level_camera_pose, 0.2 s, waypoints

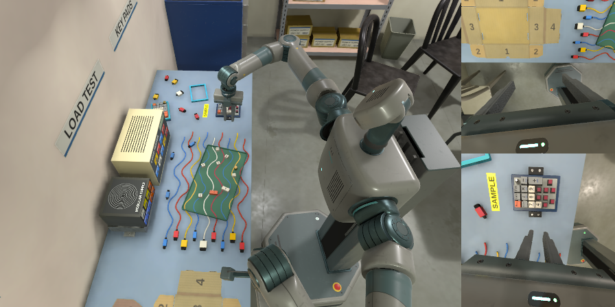R -21 1058 977, 0 100 0, 99 0 -17, 26. L 68 845 147, 0 100 0, -10 0 99, 128. Base. Camera 1119, -1 81 58, 100 1 0
R495765494500600500599500483026 L517711287500600500490500599128 B500500500

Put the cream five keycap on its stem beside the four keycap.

R493765478500600499597500474026
